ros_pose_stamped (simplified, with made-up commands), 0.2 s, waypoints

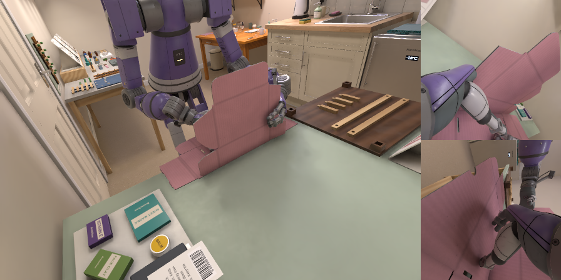R 412 -20 794, 73 4 -68, -3 100 2, 75, tips 12 6 124, 18 101 124, 4 89 125, -12 91 122. L 457 131 889, 1 -99 -17, -100 -1 1, 93, tips 15 7 124, 21 -101 125, 4 -101 125, -12 -99 121. Base. Camera 1016 -284 1261, -78 29 -56, 43 89 -14
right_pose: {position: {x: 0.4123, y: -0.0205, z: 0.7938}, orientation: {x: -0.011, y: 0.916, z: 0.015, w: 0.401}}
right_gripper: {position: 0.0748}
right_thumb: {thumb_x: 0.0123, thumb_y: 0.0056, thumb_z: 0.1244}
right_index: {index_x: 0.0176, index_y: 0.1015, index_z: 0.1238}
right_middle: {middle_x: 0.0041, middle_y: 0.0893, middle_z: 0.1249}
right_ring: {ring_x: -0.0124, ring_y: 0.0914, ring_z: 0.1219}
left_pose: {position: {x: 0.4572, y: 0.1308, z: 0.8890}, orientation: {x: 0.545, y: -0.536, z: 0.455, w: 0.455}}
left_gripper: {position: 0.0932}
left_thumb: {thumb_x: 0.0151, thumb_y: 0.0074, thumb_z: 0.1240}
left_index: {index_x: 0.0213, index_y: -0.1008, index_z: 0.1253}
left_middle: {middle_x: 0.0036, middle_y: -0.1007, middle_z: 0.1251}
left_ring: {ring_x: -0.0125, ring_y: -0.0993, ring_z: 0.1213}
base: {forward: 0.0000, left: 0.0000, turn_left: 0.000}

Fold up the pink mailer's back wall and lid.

right_pose: {position: {x: 0.4131, y: -0.0218, z: 0.7876}, orientation: {x: -0.014, y: 0.917, z: 0.006, w: 0.398}}
right_gripper: {position: 0.0451}
right_thumb: {thumb_x: 0.0154, thumb_y: 0.0226, thumb_z: 0.1244}
right_index: {index_x: 0.0207, index_y: 0.0830, index_z: 0.1262}
right_middle: {middle_x: 0.0041, middle_y: 0.0843, middle_z: 0.1249}
right_ring: {ring_x: -0.0125, ring_y: 0.0912, ring_z: 0.1219}
left_pose: {position: {x: 0.4846, y: 0.1488, z: 0.8896}, orientation: {x: 0.548, y: -0.534, z: 0.455, w: 0.456}}
left_gripper: {position: 0.0931}
left_thumb: {thumb_x: 0.0150, thumb_y: 0.0075, thumb_z: 0.1238}
left_index: {index_x: 0.0213, index_y: -0.1009, index_z: 0.1250}
left_middle: {middle_x: 0.0040, middle_y: -0.1009, middle_z: 0.1256}
left_ring: {ring_x: -0.0125, ring_y: -0.1016, ring_z: 0.1213}
base: {forward: -0.0001, left: 0.0000, turn_left: 0.000}
